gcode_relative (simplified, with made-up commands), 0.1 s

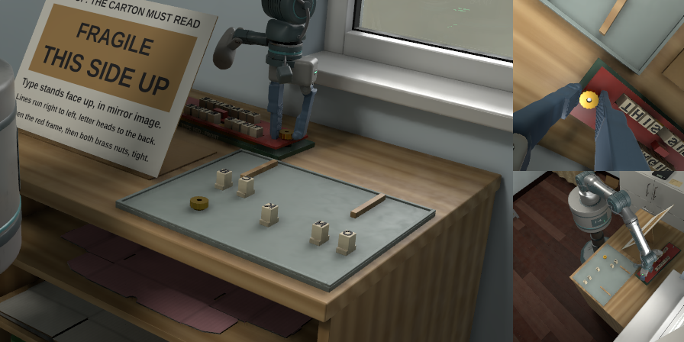R 720 54 38, -1 -1 -100, -59 81 0, 29. Base. Camera -241 -1151 576, 56 74 -37, 81 -58 6

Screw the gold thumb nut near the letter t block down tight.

G91 G1 X2.7 Y0.6 Z0.0 A0.1 B0.0 C-12.3 S18.2
